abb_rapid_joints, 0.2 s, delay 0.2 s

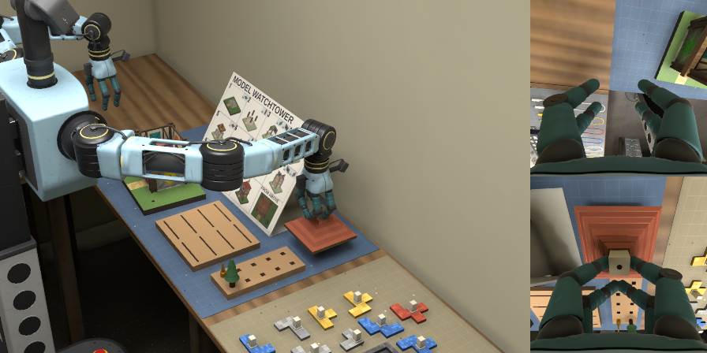R joints 93 54 -104 70 -84 79 -70, 555 -384 111, 0 0 -100, -6 -100 0, 17, tips 19 -16 130, 19 17 130, -19 4 126, -19 -5 126. L joints 120 92 -113 136 -85 95 -43, 330 318 190, 0 0 -100, 5 -100 0, 50, tips 19 33 131, 19 -33 131, -19 -33 131, -19 33 131. Torso joints 692. Base. Camera -499 -1705 1305, 48 69 -54, 83 -57 0
T_ROB_R: MoveAbsJ [93.3,53.6,-104.2,70.4,-84.4,79.4,-70.3], vmax, fine, tool0;
T_ROB_R: g_MoveTo 16.7;
T_ROB_R: Set_thumb [19.0,-15.6,129.6];
T_ROB_R: Set_index [18.6,17.3,130.5];
T_ROB_R: Set_middle [-18.6,4.4,126.0];
T_ROB_R: Set_ring [-18.6,-5.0,126.0];
T_ROB_L: MoveAbsJ [119.8,91.7,-112.7,135.9,-85.4,95.5,-42.6], vmax, fine, tool0;
T_ROB_L: g_MoveTo 49.8;
T_ROB_L: Set_thumb [18.6,33.1,131.0];
T_ROB_L: Set_index [18.6,-33.0,131.2];
T_ROB_L: Set_middle [-18.6,-33.1,131.0];
T_ROB_L: Set_ring [-18.6,33.0,130.9];
Set_torso [692.1];
Set_base [0.0,0.0,0.0];

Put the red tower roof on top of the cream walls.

T_ROB_R: MoveAbsJ [105.6,69.2,-103.7,99.0,-84.5,89.8,-56.6], vmax, fine, tool0;
T_ROB_R: g_MoveTo 2.2;
T_ROB_R: Set_thumb [19.0,13.4,113.6];
T_ROB_R: Set_index [18.6,-25.7,99.4];
T_ROB_R: Set_middle [-18.6,-24.6,104.0];
T_ROB_R: Set_ring [-18.6,24.0,104.0];
T_ROB_L: MoveAbsJ [119.8,91.6,-112.8,135.8,-85.5,95.4,-42.7], vmax, fine, tool0;
T_ROB_L: g_MoveTo 50.0;
T_ROB_L: Set_thumb [18.6,33.3,131.7];
T_ROB_L: Set_index [18.6,-32.5,131.4];
T_ROB_L: Set_middle [-18.6,-32.4,131.1];
T_ROB_L: Set_ring [-18.6,32.5,131.4];
Set_base [0.0,0.1,0.0];
